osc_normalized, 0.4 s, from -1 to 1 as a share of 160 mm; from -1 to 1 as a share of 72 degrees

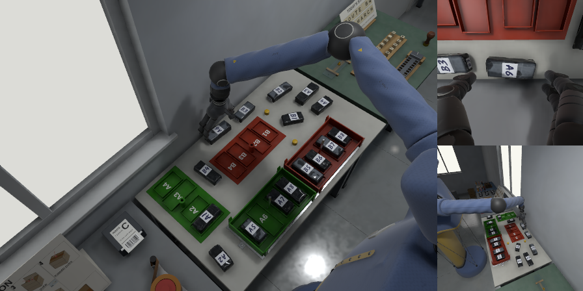R 934 -127 85, 13 2 -99, -5 100 1, 138, tips 0 -81 177, 15 79 178, -15 80 178. Base. Camera 152 425 1402, 44 -31 -84, -64 -76 -6

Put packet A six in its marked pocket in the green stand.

[0.021, -0.001, -0.029, 0.005, 0.001, -0.013, -0.81, 0.000, 0.000, 0.000, 0.000, 0.000, 0.000, 0.000, 0.000, 0.000, 0.000, 0.000, 0.000]
